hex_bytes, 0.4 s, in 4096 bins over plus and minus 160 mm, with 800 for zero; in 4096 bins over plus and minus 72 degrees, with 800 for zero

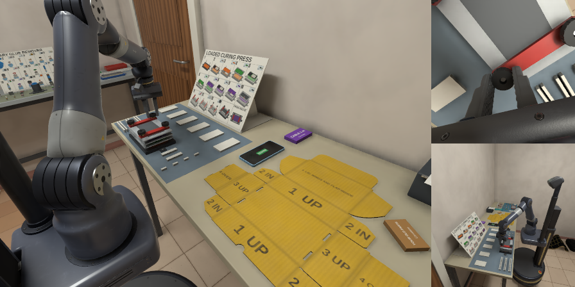R -291 361 880, 0 100 0, -96 0 -29, 27. Base. Camera 445, -4 51 86, 100 7 0

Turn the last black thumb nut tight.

800800800800800800AAC800800800
